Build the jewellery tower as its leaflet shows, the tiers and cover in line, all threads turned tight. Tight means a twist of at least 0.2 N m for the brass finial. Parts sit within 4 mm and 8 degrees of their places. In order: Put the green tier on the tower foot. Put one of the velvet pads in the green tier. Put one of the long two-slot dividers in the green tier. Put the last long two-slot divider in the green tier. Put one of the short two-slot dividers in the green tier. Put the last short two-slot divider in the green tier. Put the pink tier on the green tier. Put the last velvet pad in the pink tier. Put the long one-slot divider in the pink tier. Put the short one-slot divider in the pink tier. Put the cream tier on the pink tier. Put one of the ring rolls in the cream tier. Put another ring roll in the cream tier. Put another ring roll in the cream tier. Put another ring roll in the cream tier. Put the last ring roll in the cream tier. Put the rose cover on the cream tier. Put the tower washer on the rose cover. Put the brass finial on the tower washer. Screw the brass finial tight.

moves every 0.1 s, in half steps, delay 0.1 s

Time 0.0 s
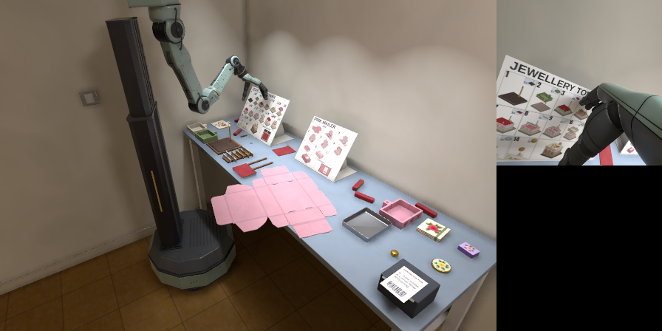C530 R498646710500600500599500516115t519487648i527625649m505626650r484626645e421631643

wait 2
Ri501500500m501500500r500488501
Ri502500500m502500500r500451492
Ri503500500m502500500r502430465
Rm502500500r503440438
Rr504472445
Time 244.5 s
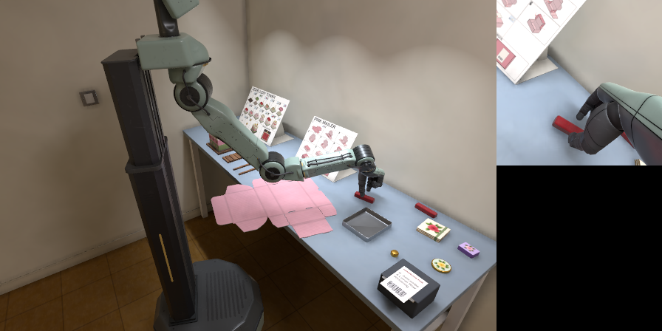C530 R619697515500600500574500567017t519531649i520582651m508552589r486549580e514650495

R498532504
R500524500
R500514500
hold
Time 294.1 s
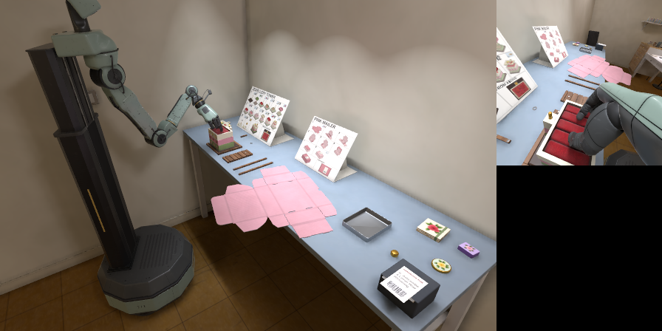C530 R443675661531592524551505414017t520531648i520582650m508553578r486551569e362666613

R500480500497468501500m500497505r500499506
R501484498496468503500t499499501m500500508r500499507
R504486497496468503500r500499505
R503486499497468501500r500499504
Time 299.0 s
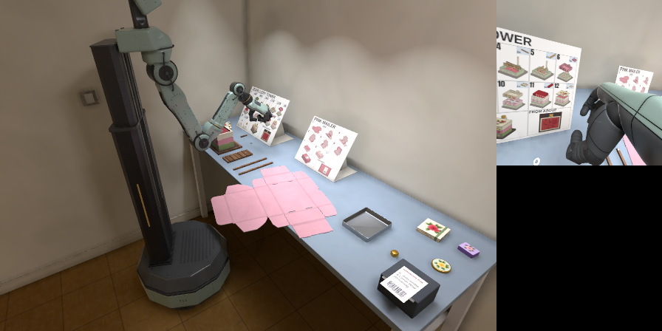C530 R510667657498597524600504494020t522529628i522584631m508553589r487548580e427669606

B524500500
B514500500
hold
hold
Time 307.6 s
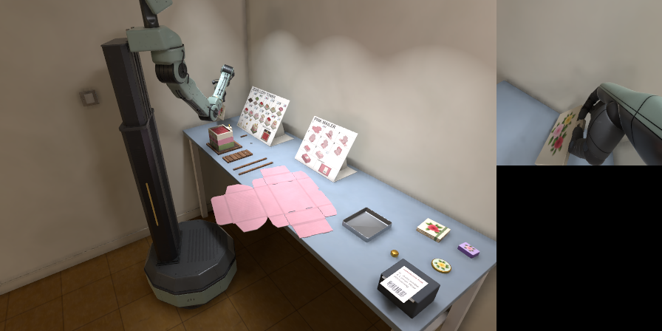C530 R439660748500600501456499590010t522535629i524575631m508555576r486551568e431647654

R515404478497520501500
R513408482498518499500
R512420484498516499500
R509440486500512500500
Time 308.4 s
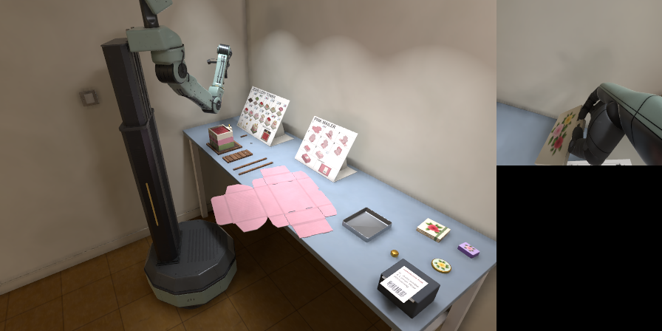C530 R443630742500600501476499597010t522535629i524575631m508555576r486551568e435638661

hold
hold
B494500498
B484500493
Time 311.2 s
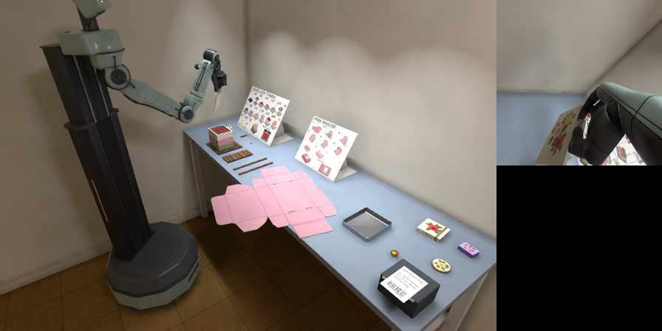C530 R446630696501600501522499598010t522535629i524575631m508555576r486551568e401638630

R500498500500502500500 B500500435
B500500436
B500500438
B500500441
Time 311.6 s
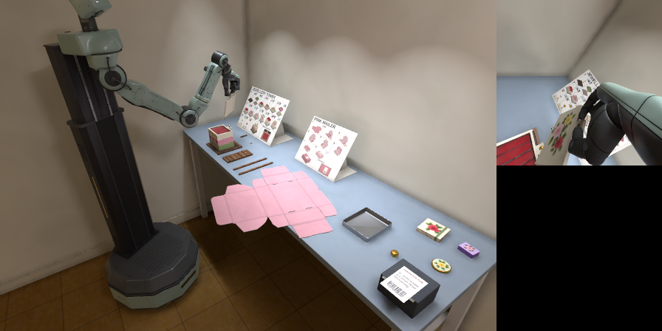C530 R468630667501600500544499590010t522535629i524575631m508555576r486551568e410638610

B500500446
B500500451
B500500458
B500500465
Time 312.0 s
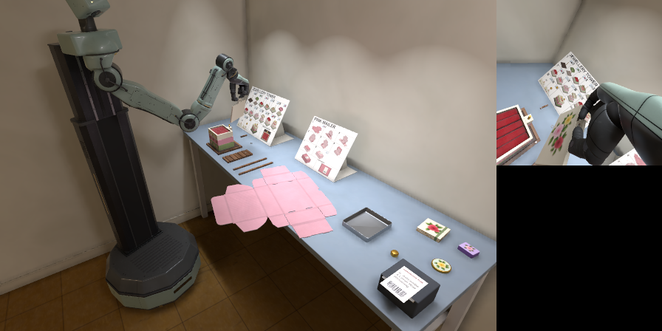C530 R478630646501600500556499583010t522535629i524575631m508555576r486551568e413638600

R499500502 B500500473
B500500482
R498500504 B500500491
R498500504500498500500
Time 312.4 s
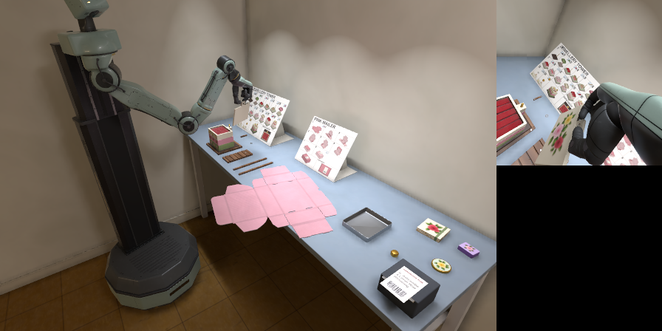C530 R482630635501600500562499579010t522535629i524575631m508555576r486551568e414638592

hold
hold
hold
Rt502508496 B503500499
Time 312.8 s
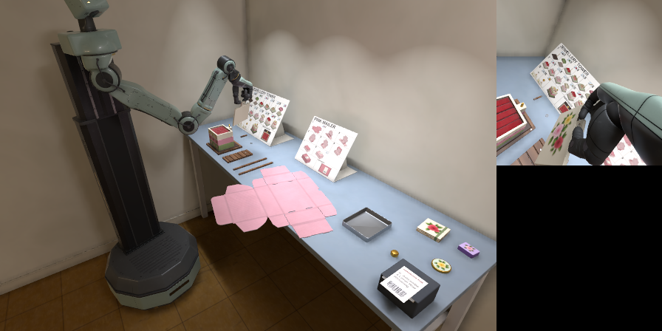C530 R482630635501600500561499579010t522535629i524575631m508555576r486551568e414638592

B509500496
B518500492
B528500487
B537499484
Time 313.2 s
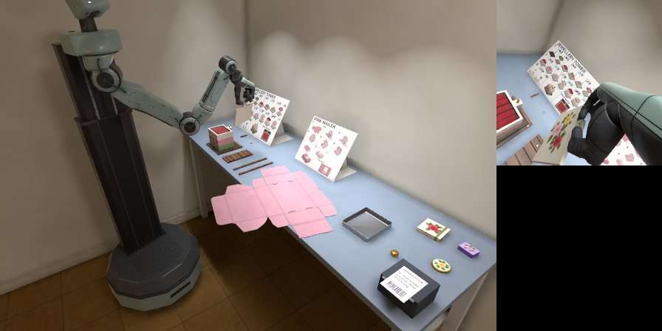C530 R488630627501600500563499578010t524535629i524575631m508555576r486551568e419638585

B544499481
B549499480
B554499477
B557499475
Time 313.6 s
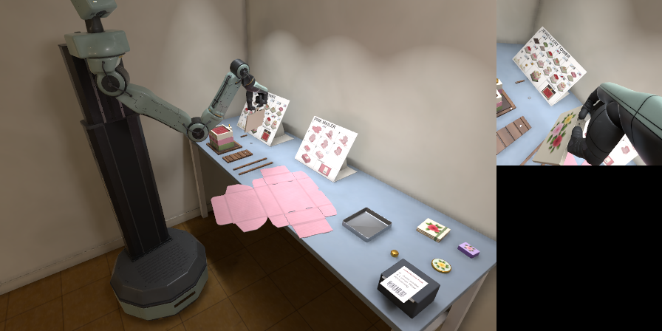C530 R503630604501600500567499574010t524535629i524575631m508555576r486551568e430638569

R502500496 B559499474
B560498474
B559498474
B556499477
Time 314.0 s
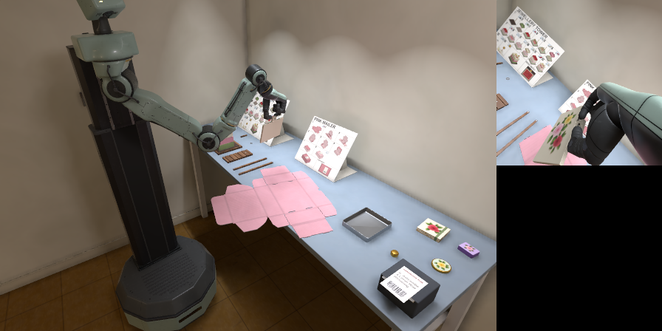C530 R523630570501600500573499568010t524535629i524575631m508555576r486551568e447638542

B551499480
B546499480
B539499483
R496498503 B531499487
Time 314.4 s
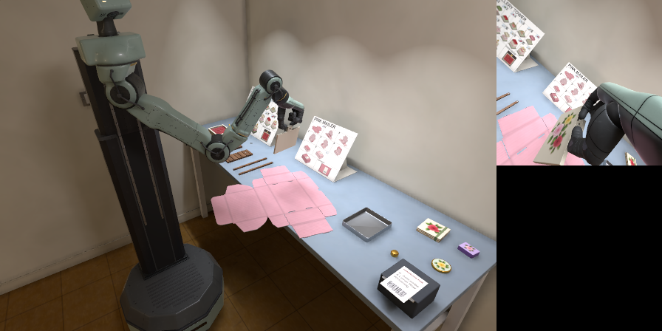C530 R537630542501600500577499564010t524535629i524575631m508555576r486551568e459638518

B522500491
B513500495
B505500498
B502500503
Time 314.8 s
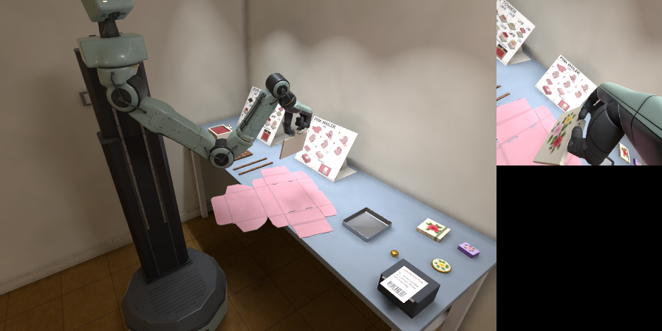C530 R542630531501600501579499562010t524535629i524575631m508555576r486551568e465638506

Rt499508496 B503500509
B505500516
B507500522
R502500501 B510500528
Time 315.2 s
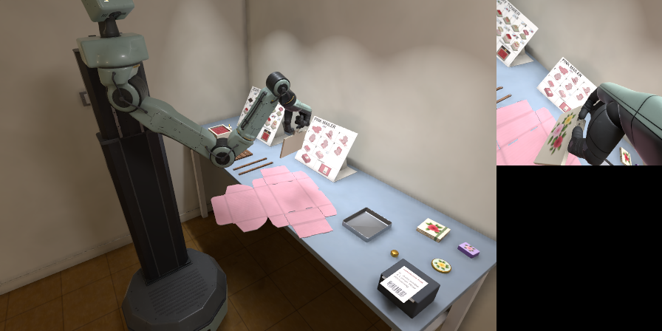C530 R542630536501600500576499565010t523535629i524575631m508555576r486551568e466638507

B512500534
B513500540
B515500545
R499500502 B517501549
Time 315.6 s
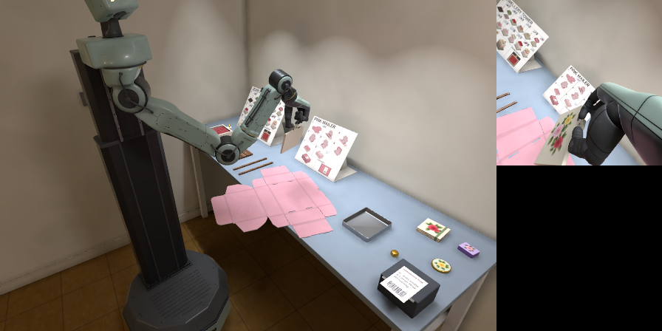C530 R543630549501600500569499572010t523535629i524575631m508555576r486551568e469638512

B518501554
B519501556
B521501559
B522501563
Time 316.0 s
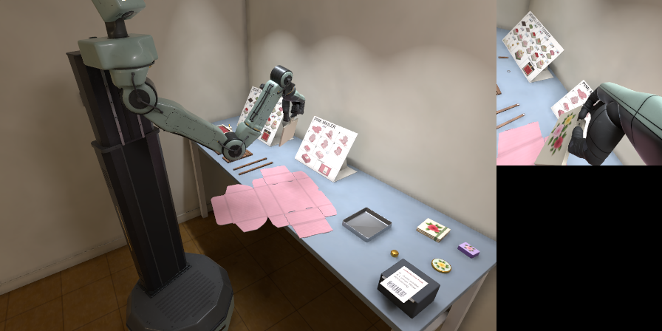C530 R540630573501600500554499584010t523535629i524575631m508555576r486551568e475638524

B522501565
B523501567
B524501569
B524502570
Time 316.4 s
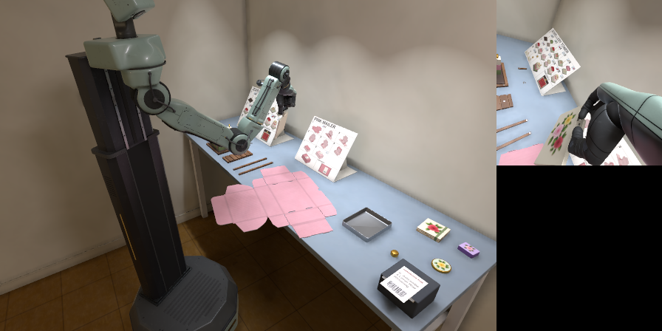C530 R533630594501600501538499592010t523535629i524575631m508555576r486551568e478638533

B524502570
B523502568
B523502567
R497498501 B523502566
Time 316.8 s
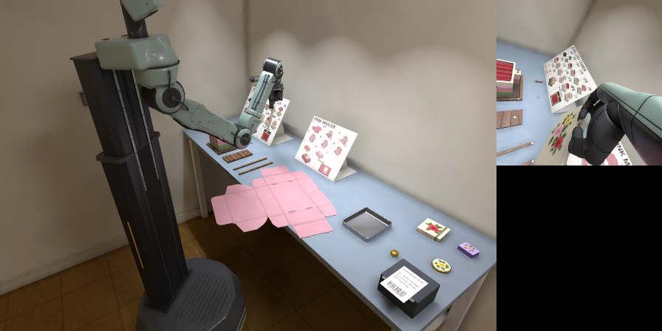C530 R520630617500600501518499598010t523535629i524575631m508555576r486551568e479638546

B522502563
B521501559
B520501556
B519501554
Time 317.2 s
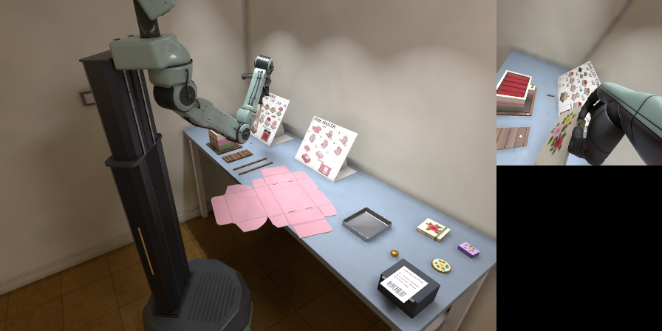C530 R505630636500600501499499600010t523535629i524575631m508555576r486551568e478638558

R501500498 B517501550
B515501545
B514501541
B512501536
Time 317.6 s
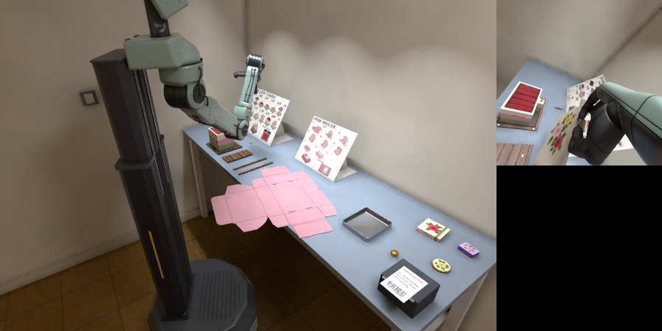C530 R490630648500600501484499599010t523535629i524575631m508555576r486551568e476638567

B510501529
R501498498 B509501523
B507501518
R503498499 B504501512
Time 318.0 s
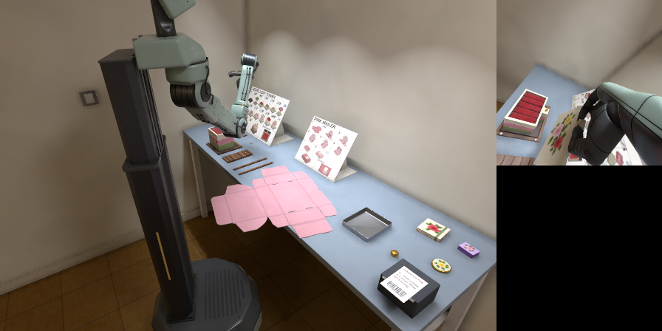C530 R481630653500600501475499597010t523535629i524575631m508555576r486551568e473638572

B502501506
hold
hold
R501500498
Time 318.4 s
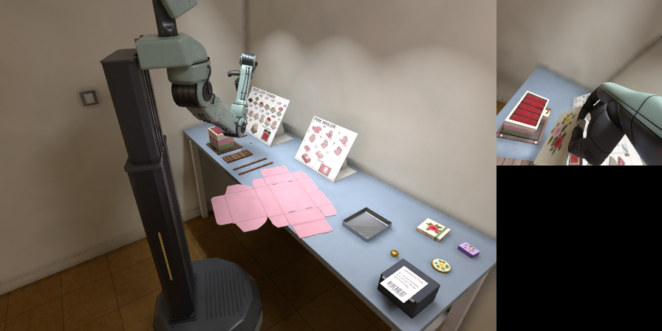C530 R480630654500600501474499596010t523535629i524575631m508555576r486551568e473638574

hold
hold
R498500499 B500500500
R484504501500498500500
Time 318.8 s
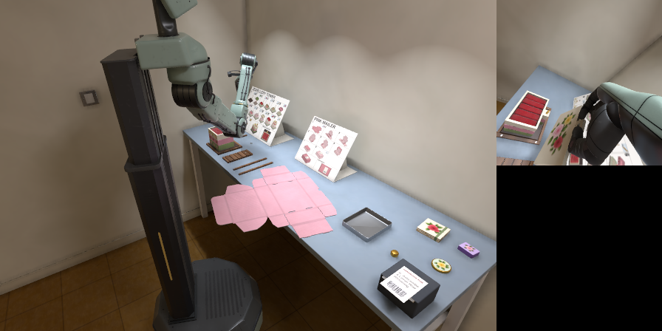C530 R480630654500600501474499596010t523535629i524575631m508555576r486551568e473639573

R468510502500494500500
R445518503500490500500
R427526505500486500500
R415530506500484500500
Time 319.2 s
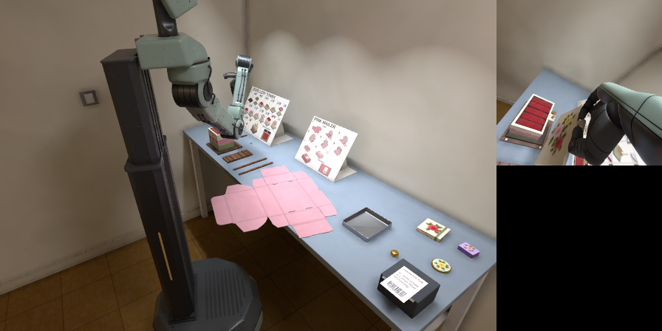C530 R469635655500600501467499594010t523535629i524575631m508555576r486551568e467641573

R411530506500484500500
R411530506500484500500
R411530506499482502500i502490495
R416530504499484502500
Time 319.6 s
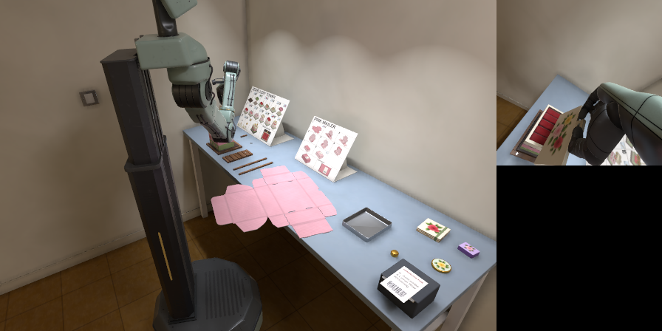C530 R451641657501600501457500590010t523535629i524575631m508555576r486551568e459644572

R429528504502486501500
R456528504502492501500
R482524500
R496514500
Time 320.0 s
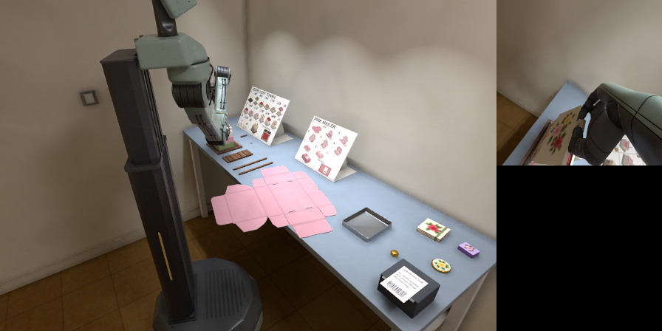C530 R438647657500600501449500586010t523535629i524575631m508555576r486551568e452647570

hold
hold
R501500498500498500500
hold
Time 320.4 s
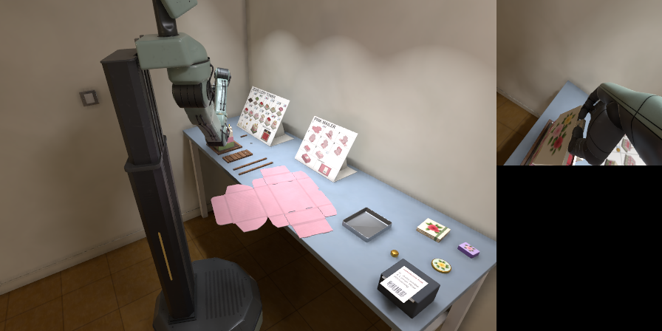C530 R438648657500600501449499586010t523535629i524575631m508555576r486551568e452648569

hold
R500498500
hold
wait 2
R505508503502498501500
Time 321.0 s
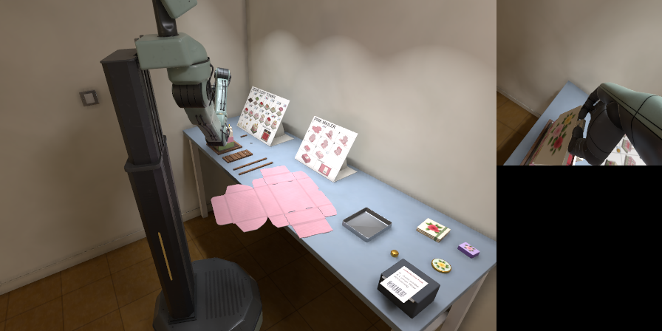C530 R438648657500600501449499586010t523535629i524575631m508555576r486551568e452648569

R512518508
R525522516502498501500
R535520523
R539524525
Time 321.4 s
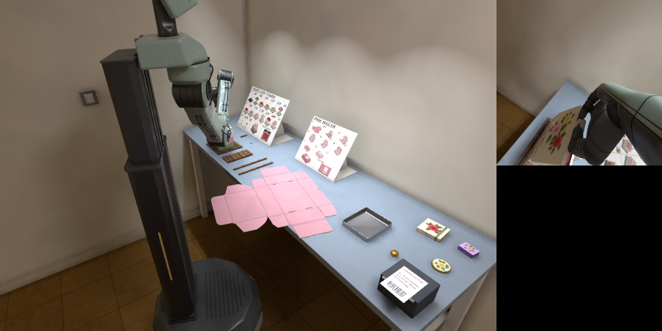C530 R442652660500600502447498585010t522536629i524575631m508555576r486551568e454648569

R537530524
R536536522
R531538519
R527540517
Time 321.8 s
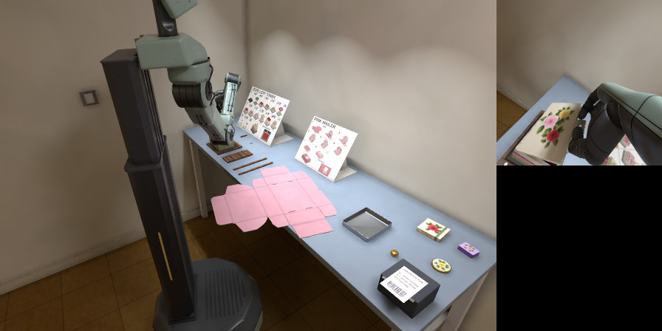C530 R450658666499600502447498585010t522536629i524575631m508555576r486551568e458647570

R524542514
R519540511
R515538510
R513532506
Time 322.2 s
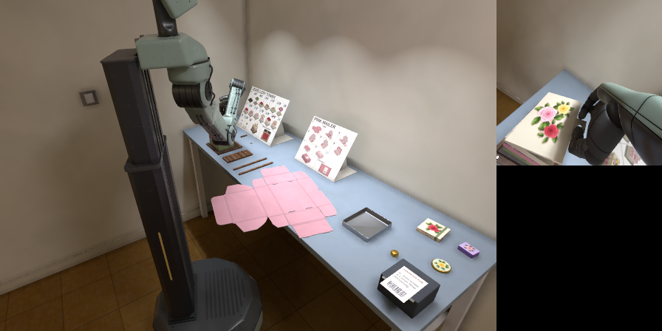C530 R456668669499600501447498585010t522536629i524575631m508555576r486551568e460647569

R511526505
R505514503
hold
hold
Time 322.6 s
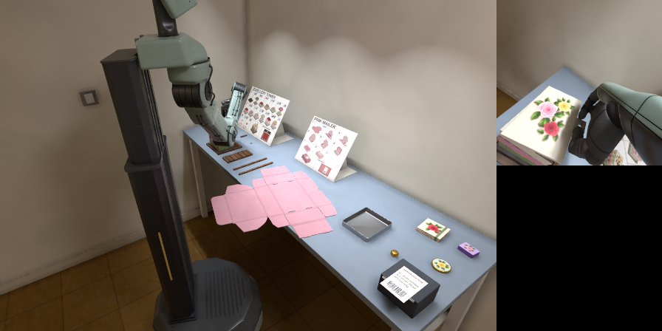C530 R457671670499600502447498585010t522536629i524575631m508555576r486551568e461648568

hold
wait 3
R501506498497502505500
R503510499493504510500
R502512501492504512500
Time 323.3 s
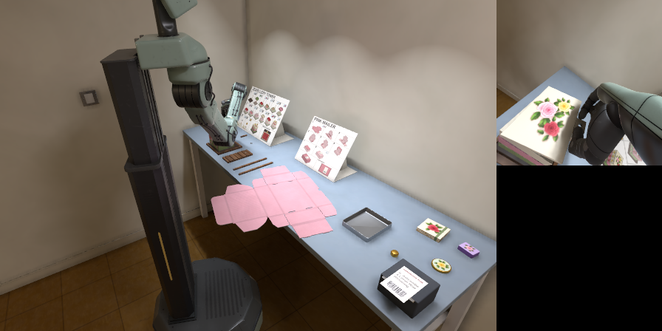C530 R457672670497600500448498586010t522536629i524575631m508555576r486551568e462647569

R502510501493502510500
R503506499495500506500
hold
R500504500500500500500
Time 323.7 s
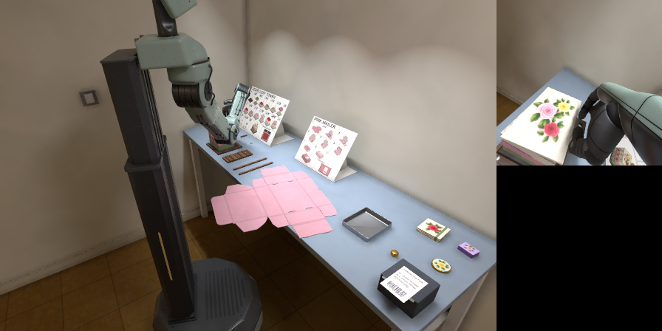C530 R457673670491599496449499586010t522536629i524575631m508555576r486551568e463645570

hold
hold
R501498498
R501494498
R500494500
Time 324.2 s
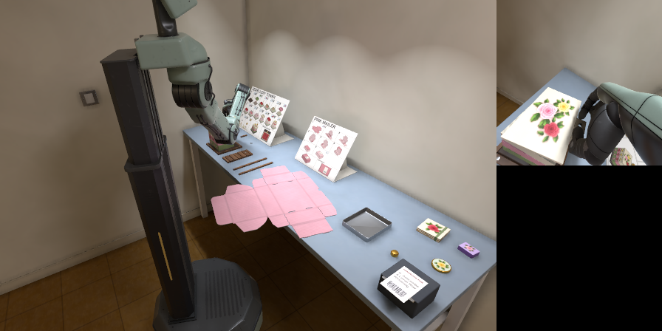C530 R457673670491599496449499586010t522536629i524575631m508555576r486551568e463646570

hold
hold
hold
hold
R501500498499502502500
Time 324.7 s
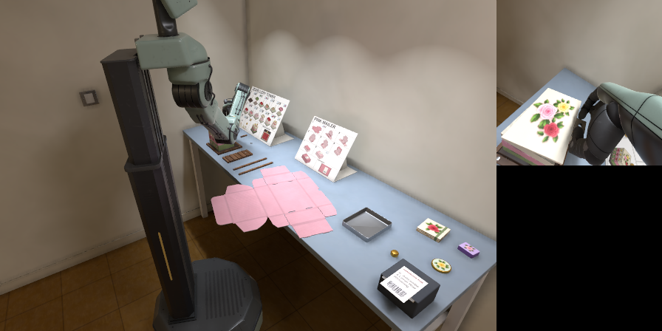C530 R457672670491599496449499586010t522536629i524575631m508555576r486551568e463645570

R501500498498504504500
R500502500
hold
R498502499499500502500
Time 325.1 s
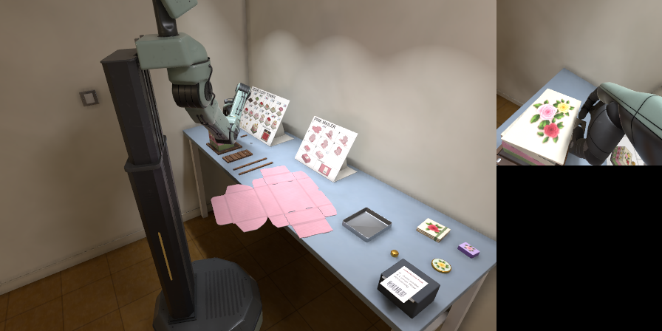C530 R457673670489599495451499587010t522536629i524575631m508555576r486551568e463645570

Rt502507497
hold
R499500497
R499502497499500502500
R501502498
